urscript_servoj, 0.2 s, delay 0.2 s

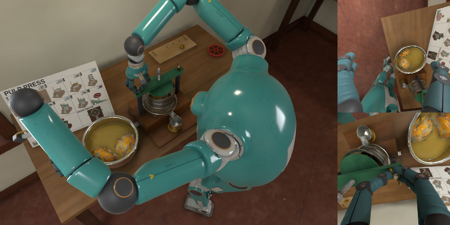R joints 137 39 -105 96 124 -69 22, 434 7 268, 0 1 -100, 64 77 1, 4, tips 0 -11 144, 12 6 145, -12 15 145. L joints 116 84 -77 77 -74 108 -23, 498 405 392, 0 0 -100, 71 -70 0, 126, tips 0 88 137, 12 -87 139, -12 -87 139. Torso joints 454. Base. Camera 65 597 1104, 20 -52 -83, -92 -39 2
servoj([2.3856, 0.6892, -1.8269, 1.6777, 2.1657, -1.2121, 0.3855]) # right
rq_move(247) # right
set_thumb([0.000, -0.011, 0.144]) # right
set_index([0.012, 0.006, 0.145]) # right
set_middle([-0.012, 0.015, 0.145]) # right
servoj([2.0296, 1.4577, -1.3471, 1.3478, -1.2889, 1.8904, -0.3959]) # left
rq_move(0) # left
set_thumb([0.000, 0.088, 0.137]) # left
set_index([0.012, -0.087, 0.139]) # left
set_middle([-0.012, -0.087, 0.139]) # left
set_torso([0.454])
set_base([0.000, 0.000, 0.0000])

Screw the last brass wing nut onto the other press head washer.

servoj([2.4500, 0.6627, -1.9172, 1.6731, 2.2363, -1.1496, 0.8829]) # right
rq_move(255) # right
set_thumb([0.000, 0.014, 0.130]) # right
set_index([0.012, -0.004, 0.141]) # right
set_middle([-0.012, -0.008, 0.134]) # right
servoj([2.0289, 1.4551, -1.3479, 1.3457, -1.2892, 1.8898, -0.3960]) # left
set_thumb([0.000, 0.087, 0.138]) # left
set_index([0.012, -0.086, 0.139]) # left
set_middle([-0.012, -0.086, 0.138]) # left
